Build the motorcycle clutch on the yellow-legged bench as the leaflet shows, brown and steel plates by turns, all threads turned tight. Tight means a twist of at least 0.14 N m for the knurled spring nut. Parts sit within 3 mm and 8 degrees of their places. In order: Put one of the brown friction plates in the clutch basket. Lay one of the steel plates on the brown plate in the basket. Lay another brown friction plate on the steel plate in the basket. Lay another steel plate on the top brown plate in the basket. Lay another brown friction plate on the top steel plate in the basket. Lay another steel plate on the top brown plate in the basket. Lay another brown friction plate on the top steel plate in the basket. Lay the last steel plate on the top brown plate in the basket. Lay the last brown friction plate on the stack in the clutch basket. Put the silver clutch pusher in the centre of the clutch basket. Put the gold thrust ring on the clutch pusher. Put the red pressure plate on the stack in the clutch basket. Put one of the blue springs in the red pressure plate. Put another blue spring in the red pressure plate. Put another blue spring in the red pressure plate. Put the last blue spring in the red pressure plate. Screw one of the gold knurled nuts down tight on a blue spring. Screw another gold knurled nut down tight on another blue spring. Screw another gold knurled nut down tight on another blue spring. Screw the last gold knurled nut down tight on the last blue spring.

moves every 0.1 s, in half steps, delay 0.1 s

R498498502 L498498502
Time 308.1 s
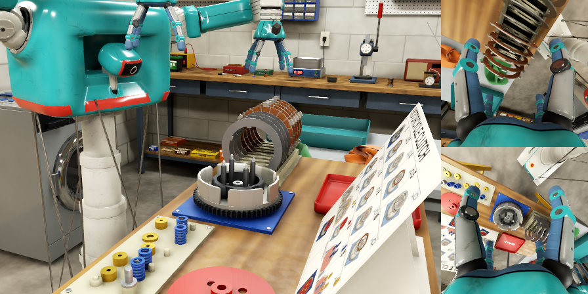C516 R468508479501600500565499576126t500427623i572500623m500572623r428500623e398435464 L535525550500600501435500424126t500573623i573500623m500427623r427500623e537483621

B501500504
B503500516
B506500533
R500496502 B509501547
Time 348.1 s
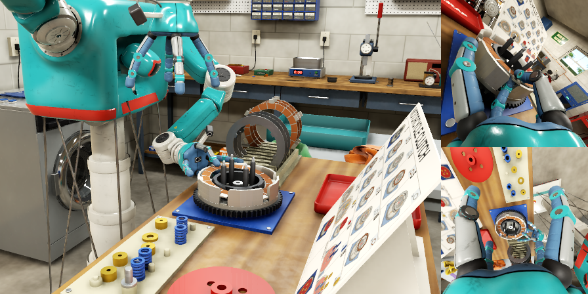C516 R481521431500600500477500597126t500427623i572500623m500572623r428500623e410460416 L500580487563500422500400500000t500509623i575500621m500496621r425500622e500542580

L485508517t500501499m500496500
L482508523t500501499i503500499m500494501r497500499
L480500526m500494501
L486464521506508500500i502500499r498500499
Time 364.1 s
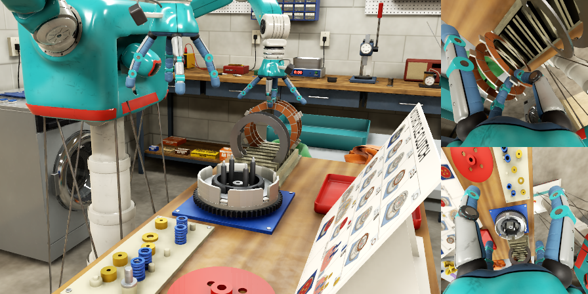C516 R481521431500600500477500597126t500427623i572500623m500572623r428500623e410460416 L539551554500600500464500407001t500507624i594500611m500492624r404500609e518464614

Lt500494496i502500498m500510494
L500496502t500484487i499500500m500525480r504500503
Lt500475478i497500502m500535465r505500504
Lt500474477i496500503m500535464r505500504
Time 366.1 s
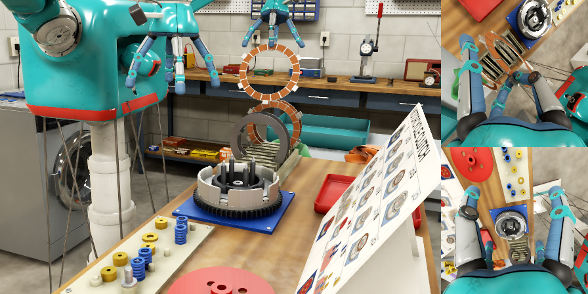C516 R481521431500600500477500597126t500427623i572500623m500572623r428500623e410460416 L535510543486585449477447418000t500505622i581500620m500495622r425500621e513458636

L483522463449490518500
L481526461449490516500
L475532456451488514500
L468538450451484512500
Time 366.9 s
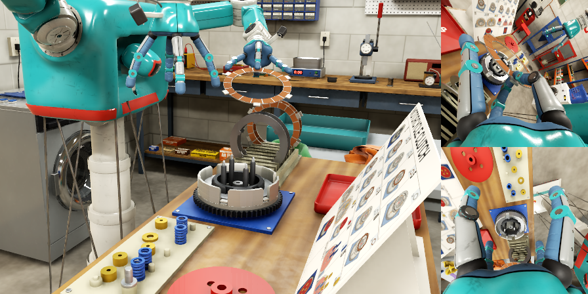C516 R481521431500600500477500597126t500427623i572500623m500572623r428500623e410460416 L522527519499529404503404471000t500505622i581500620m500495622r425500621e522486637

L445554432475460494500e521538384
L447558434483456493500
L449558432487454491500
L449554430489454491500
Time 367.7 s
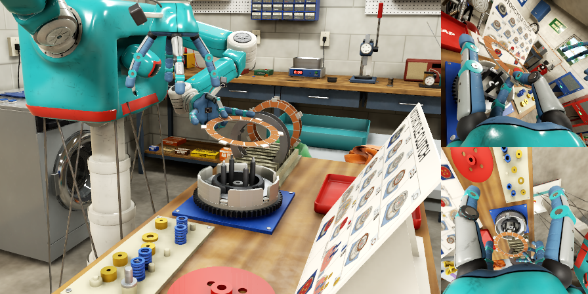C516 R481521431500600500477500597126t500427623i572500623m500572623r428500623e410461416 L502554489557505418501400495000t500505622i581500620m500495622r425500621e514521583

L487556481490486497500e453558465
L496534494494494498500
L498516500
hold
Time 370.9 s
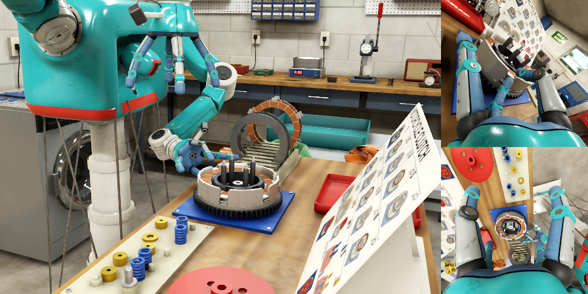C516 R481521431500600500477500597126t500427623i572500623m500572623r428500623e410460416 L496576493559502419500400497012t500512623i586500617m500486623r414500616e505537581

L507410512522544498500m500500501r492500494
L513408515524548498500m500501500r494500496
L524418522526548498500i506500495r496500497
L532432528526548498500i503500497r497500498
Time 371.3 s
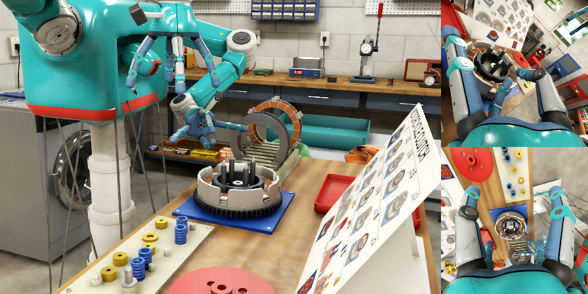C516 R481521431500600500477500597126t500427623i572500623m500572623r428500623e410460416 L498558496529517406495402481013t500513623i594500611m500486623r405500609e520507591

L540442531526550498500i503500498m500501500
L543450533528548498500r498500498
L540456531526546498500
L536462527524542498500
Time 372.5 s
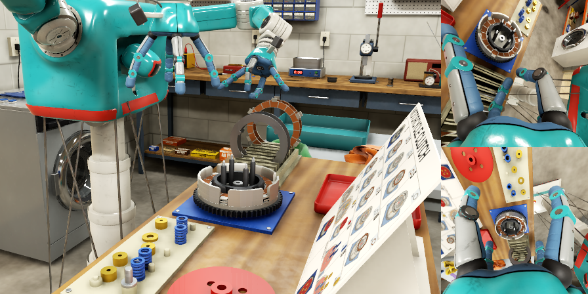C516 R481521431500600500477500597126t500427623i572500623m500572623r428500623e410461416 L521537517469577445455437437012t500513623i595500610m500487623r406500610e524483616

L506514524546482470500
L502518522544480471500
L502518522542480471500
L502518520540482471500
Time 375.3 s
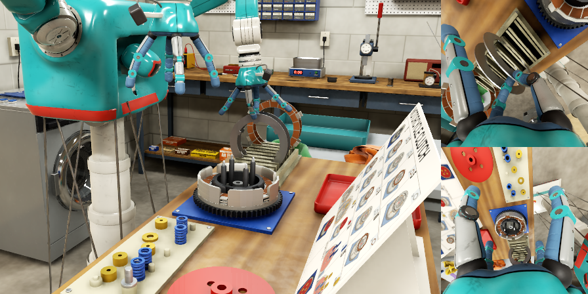C516 R481521431500600500477500597126t500427623i572500623m500572623r428500623e410461416 L525554526512599495464500407000t500505622i593500611m500495623r407500611e513464590

Lt500475478i495500504m500534465r505500504
Li494500504m500534466r506500504
Lt500476480i495500504r505500504
Li494500504r506500504
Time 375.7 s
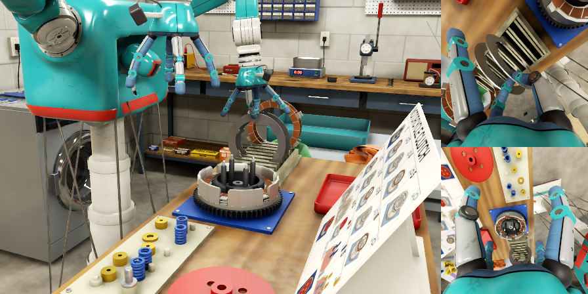C516 R481521431500600500477500597126t500427623i572500623m500572623r428500623e410461416 L525554526512599495464500407000t500504621i587500616m500495622r413500616e513465590

Li495500503r506500504
L498492500i497500502r503500502
L498474500i497500501r502500501
L500450500e491470509
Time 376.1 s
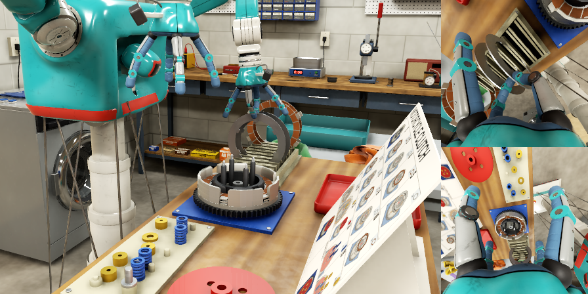C516 R481521431500600500477500597126t500427623i572500623m500572623r428500623e410461416 L525552526512599495463500407000t500504621i583500619m500495622r417500619e513464591

L500420502
L498396502i496500502r502500501
L498388500i495500503r503500501
L500388500
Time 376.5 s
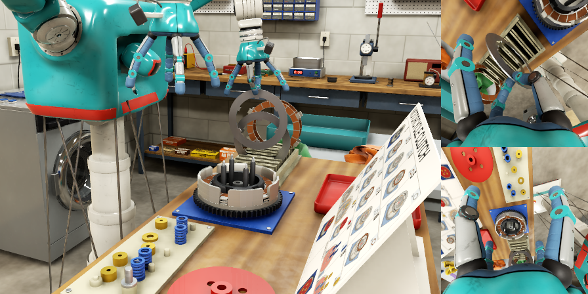C516 R481521431500600500477500597126t500427623i572500623m500572623r428500623e410460416 L525532526512599495463500407000t500504621i579500621m500495622r419500620e509454596

L500392498488500505500r503500501
L502400496475500512500i499500500r504500502
L504430496461500517500
L504464496453500522500e524520576
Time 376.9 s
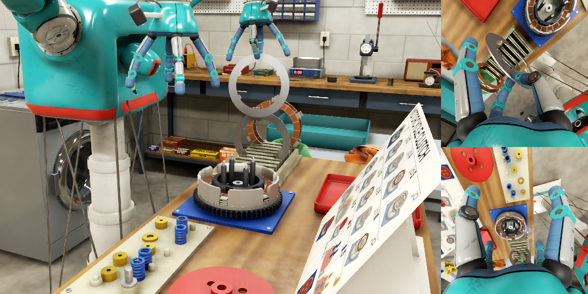C516 R481521431500600500477500597126t500427623i572500623m500572623r428500623e410460416 L525512525504597478464481409000t500504621i576500622m500495622r424500622e510450607

L503490492450500524500e530538576
L501504490448500524500
L501512488448500524500
L501518488448502522500
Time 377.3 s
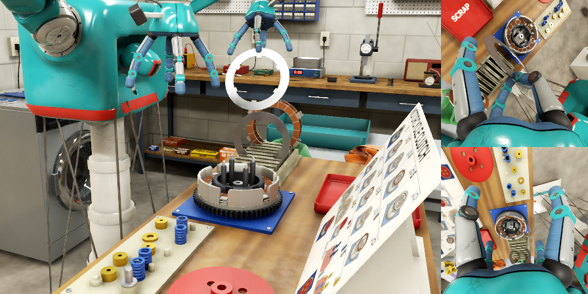C516 R481521431500600500477500597126t500427623i572500623m500572623r428500623e410460416 L526512522488581443471442424000t500504622i576500622m500495622r425500622e517461622

L497522484448500522500
L495526480449498522500
L488532475447494520500
L480542467447488518500
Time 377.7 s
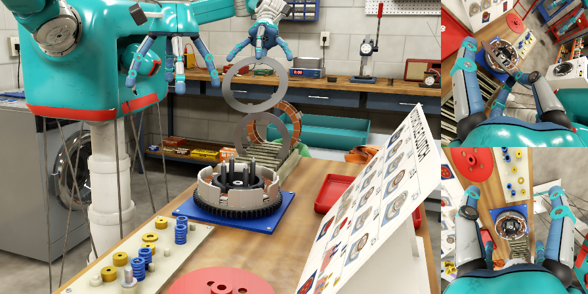C516 R481521431500600500477500597126t500427623i572500623m500572623r428500623e410460416 L525518516479550416483414452000t500505622i576500622m500496622r425500622e523483632

L469552462453476514500
L459556457457468509500
L453550457466464505500e508502445
Re500496502 L455546463476460500500e506500425
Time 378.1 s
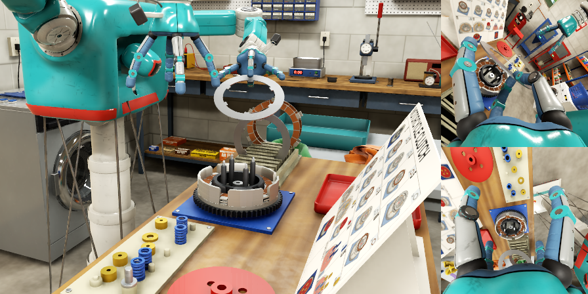C516 R481521431500600500477500597126t500427623i572500623m500572623r428500623e410460416 L517530507496521402497402479000t500505622i576500622m500496622r425500622e525494626

L459550463484456497500t500475478i499500500m500533467e504530413
L455556457488450497500
L452556451488446495500
L448560446490444495500
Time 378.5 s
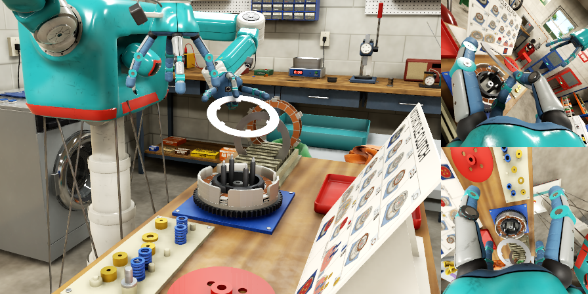C516 R481521431500600500477500597126t500427623i572500623m500572623r428500623e410460416 L509543497532510406500401489000t500505622i575500622m500496622r425500622e524505603

L452564445488446497500
L461572455486456497500e426614401
L472570468486470497500e431590431
L485550483490484497500
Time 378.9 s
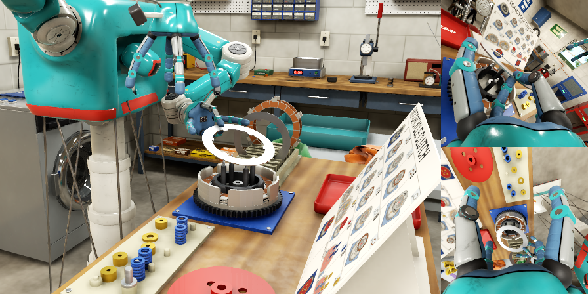C516 R481521431500600500477500597126t500427623i572500623m500572623r428500623e410460416 L501559487560502420500400497000t500505622i575500622m500496622r425500622e510528582

L496530496494494498500
L498512500t500474478m500533469
L498502500
hold
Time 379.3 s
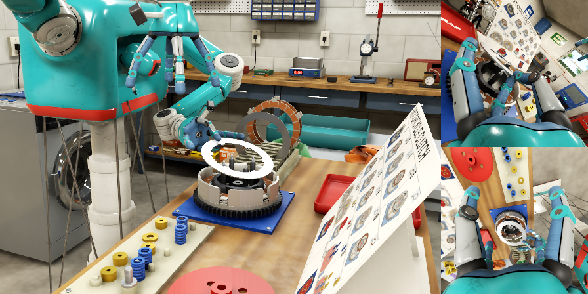C516 R481521431500600500477500597126t500427623i572500623m500572623r428500623e410460416 L500563487563500422500400500000t500505622i575500622m500496622r425500622e507532580

hold
hold
L500508498498498500500
L500518494500496498500
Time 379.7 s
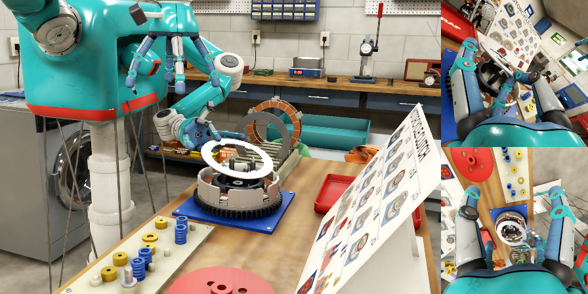C516 R481521431500600500477500597126t500427623i572500623m500572623r428500623e410460416 L501564487563500422500400500000t500505622i575500622m500496622r425500622e506533580

L498524494
L498524498
L498524502498500500500
L498524502
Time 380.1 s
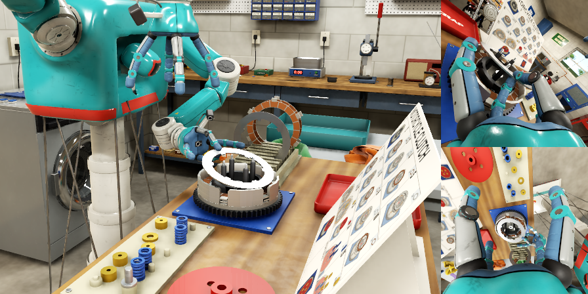C516 R481521431500600500477500597126t500427623i572500623m500572623r428500623e410460416 L501570486564500423500400500000t500505622i575500622m500496622r425500622e503537579

L498520502
L496518502
L494518504
L494514502
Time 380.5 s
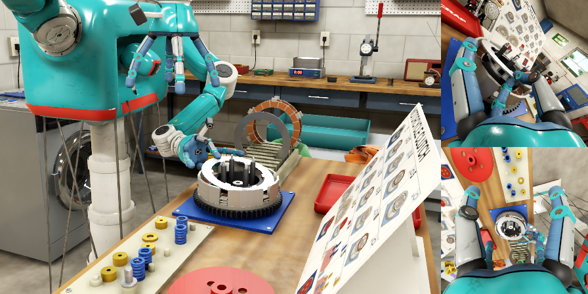C516 R481521431500600500477500597126t500427623i572500623m500572623r428500623e410460416 L500575487564500423500400500000t500505622i575500622m500496622r425500622e501540579

L496506502
hold
L498498500
hold
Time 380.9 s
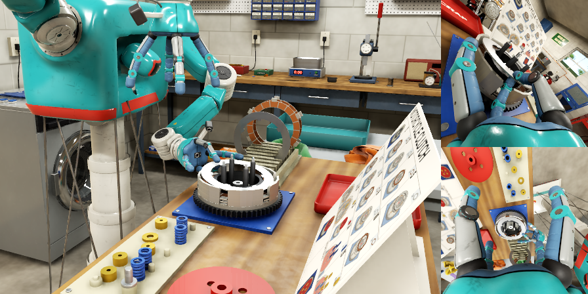C516 R481521431500600500477500597126t500427623i572500623m500572623r428500623e410460416 L500577487564500423500400500000t500505622i575500622m500496622r425500622e501540580

Lt500479484m500526479
L498498500498500498500t500492495m500510494
Lt500501500m500499500
L498498500498500498500t500502500m500498500
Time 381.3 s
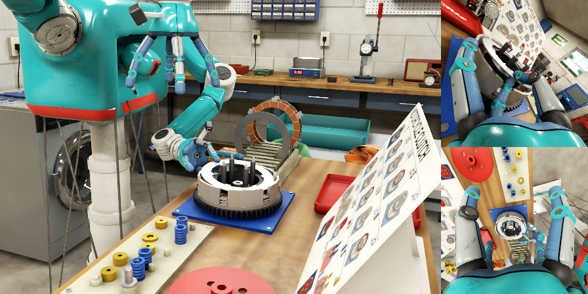C516 R481521431500600500477500597126t500427623i572500623m500572623r428500623e410460416 L500576487564499423499400501000t500506623i575500622m500495622r425500622e501541579

L496500500t500503500m500497500
L492504507t500503499m500496500
L485508515t500503499i503500499m500494500r497500499
L480510524m500492501
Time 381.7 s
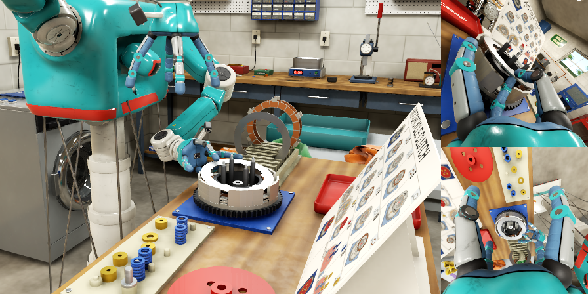C516 R481521431500600500477500597126t500427623i572500623m500572623r428500623e410460416 L499577488564498423498400501002t500510622i575500621m500494621r424500622e500542580

L480504526500502500500t500501500m500492501r498500499
L486476521506512500500t500499500m500495501
L493446517512524499500t500500501i507500496m500498501r493500496e558434520
L503418518518536503500t500501501i511500493m500500501r489500493e578392530
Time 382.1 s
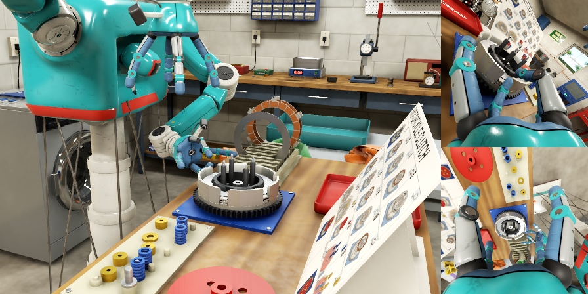C516 R481521431500600500477500597126t500427623i572500623m500572623r428500623e410460416 L495573493556501417498400497010t500511622i579500620m500487622r421500621e507536584

L512404523524544504500i511500493r489500493e584362548
L525410540523544506500i509500494r489500492e576354573
L539424559523538510500t500501500i506500496r491500493
L549438570521532514500i505500497
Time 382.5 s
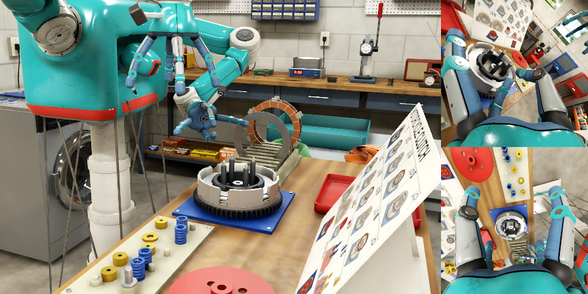C516 R481521431500600500477500597126t500427623i572500623m500572623r428500623e410460416 L500555501528519406500402480011t500512623i590500613m500487623r408500612e523505599

L554448574519530517500i504500497r496500497
L556452578519528519500i504500497
L556452578519528517500r499500499
L556454576519528517500
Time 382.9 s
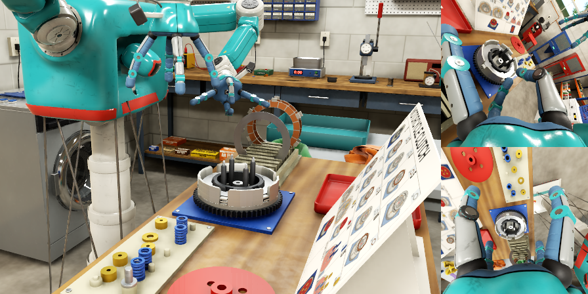C516 R481521431500600500477500597126t500427623i572500623m500572623r428500623e410460416 L512544518504535406507406466012t500513623i596500609m500487623r404500608e524486627

L556456576521528516500
L558460578527528514500
L558466578531528510500r498500498
L549476568538526501500r498500498
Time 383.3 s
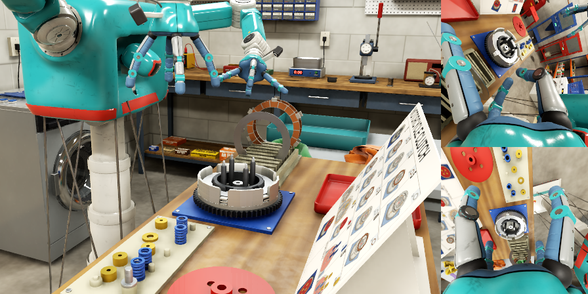C516 R481521431500600500477500597126t500427623i572500623m500572623r428500623e410460416 L524536536482551416507416447012t500513623i596500609m500487623r407500611e519486647

L541488559545522491500
L532498548549520482500r498500498e494430470
L525506538549518480500r498500498e497434456
L525510534546516476500
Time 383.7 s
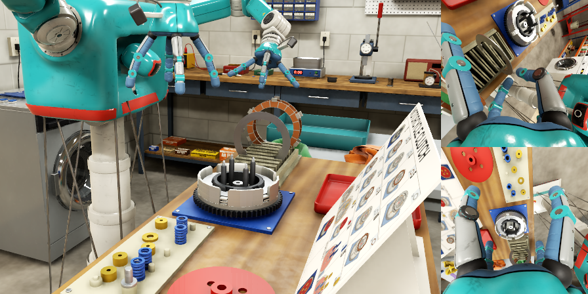C516 R481521431500600500477500597126t500427623i572500623m500572623r428500623e410460416 L532536548477578442490439421012t500513623i596500609m500487623r408500612e517472642

L524512532546514476500r498500498
L522512532546514476500r498500498
L520512533546514474500
L520510531544514477500
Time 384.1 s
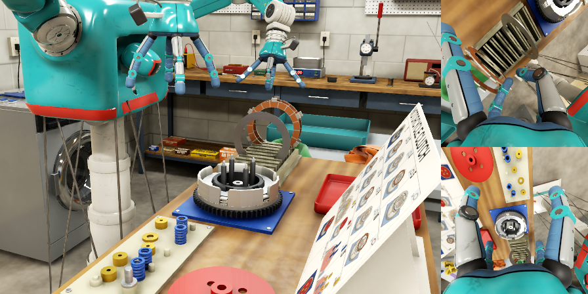C516 R481521431500600500477500597126t500427623i572500623m500572623r428500623e410460416 L537539556489596475472473408012t500513623i596500609m500487623r410500614e517463631

L520510529541512479500
L514508521531510484500r496500497e493478456
L507504512517506491500
L502500506510502495500
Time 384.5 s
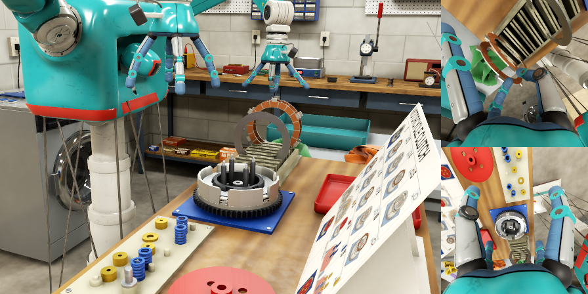C516 R481521431500600500477500597126t500427623i572500623m500572623r428500623e410460416 L541542561499600498464498407012t500513623i596500609m500487623r408500612e516459622

Lr497500497
Lr497500497
Lr497500497
hold
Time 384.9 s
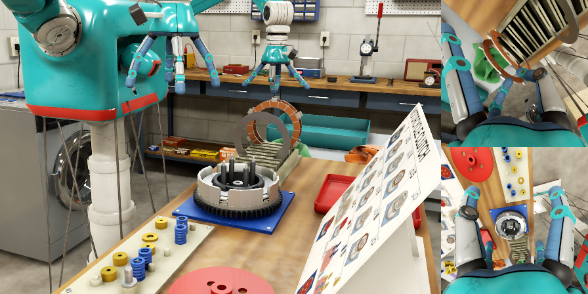C516 R481521431500600500477500597126t500427623i572500623m500572623r428500623e410460416 L541542561500600500464500407012t500513623i596500609m500487623r407500612e515458621

hold
L498510500
L498524498
L498530498
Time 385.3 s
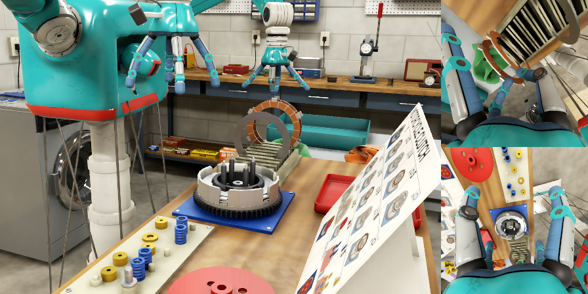C516 R481521431500600500477500597126t500427623i572500623m500572623r428500623e410460416 L541544561500600500464500407012t500513623i596500609m500487623r407500611e516460621

L500528498
L500522500
L498516502t500497500m500503500r497500497
L498510502t500496500m500504500
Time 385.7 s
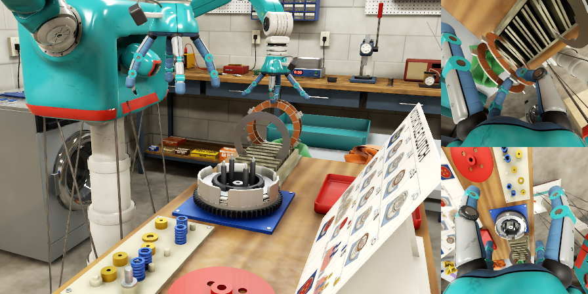C516 R481521431500600500477500597126t500427623i572500623m500572623r428500623e410460416 L541550561500600500464500407010t500512623i596500609m500488623r407500611e518463620

Lt500496500m500504500
Lt500496500m500504500
Lt500496500m500504500
L498496500t500496500m500505500
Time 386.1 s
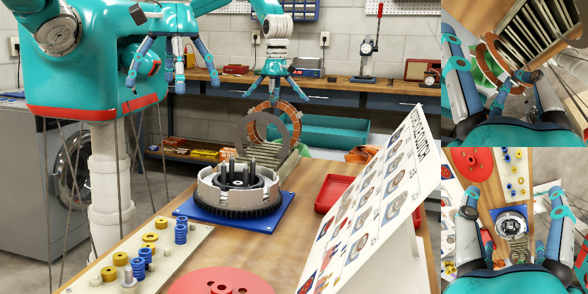C516 R481521431500600500477500597126t500427623i572500623m500572623r428500623e410460416 L542551561500600500464500407002t500507623i596500609m500492623r407500611e518463620

Lt500496497m500507496r497500497
Lt500486490i498500502m500522484r499500499
Lt500477481i495500504m500533469r501500501
Lt500474478i493500505m500534465r504500503
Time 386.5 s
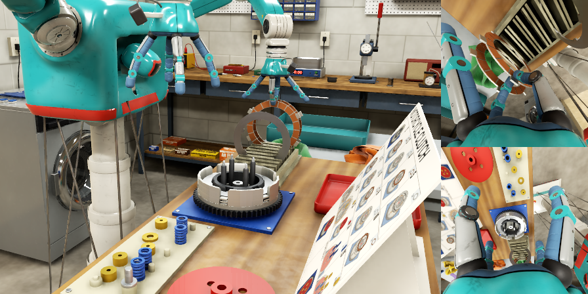C516 R481521431500600500477500597126t500427623i572500623m500572623r428500623e410460416 L542551561500600500464500407000t500506622i594500610m500495622r408500613e518463620

Li494500505m500534467r504500503
Lt500475479i495500504r505500503
L498496502i494500504r505500503
Lr505500503
